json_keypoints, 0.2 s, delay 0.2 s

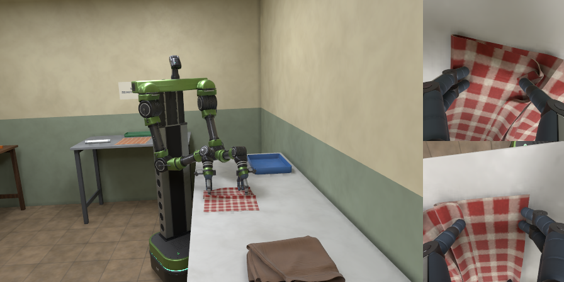R 493 -57 18, 0 1 -100, -84 54 1, 87, tips 0 -55 145, 12 51 147, -12 48 147. L 620 107 17, -1 0 -100, 93 -36 -1, 80, tips 0 51 146, 12 -46 146, -12 -46 146. Base. Camera 1992 -1003 709, -82 53 -21, 55 83 -4
{"right": {"points": [492.9, -58.1, 137.8, 537.6, -85.9, 17.4, 447.5, -28.1, 18.2], "thumb": [0.0, -54.6, 145.2], "index": [11.5, 51.0, 146.6], "middle": [-11.5, 48.0, 146.7]}, "left": {"points": [620.8, 106.0, 137.4, 666.2, 88.7, 16.9, 573.0, 124.4, 18.0], "thumb": [0.0, 50.6, 145.5], "index": [11.5, -46.2, 146.4], "middle": [-11.5, -46.2, 146.3]}, "base": [0.0, 0.0, 0.000]}

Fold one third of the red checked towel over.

{"right": {"points": [498.3, -62.0, 135.9, 547.4, -93.2, 15.3, 447.6, -28.4, 16.5], "thumb": [0.0, -61.9, 145.2], "index": [11.5, 54.8, 146.5], "middle": [-11.5, 54.9, 146.7]}, "left": {"points": [627.5, 104.4, 135.4, 683.6, 82.9, 14.7, 568.8, 126.9, 16.1], "thumb": [0.0, 64.1, 144.0], "index": [11.5, -59.8, 146.0], "middle": [-11.5, -56.7, 146.3]}, "base": [0.0, -0.3, 0.000]}
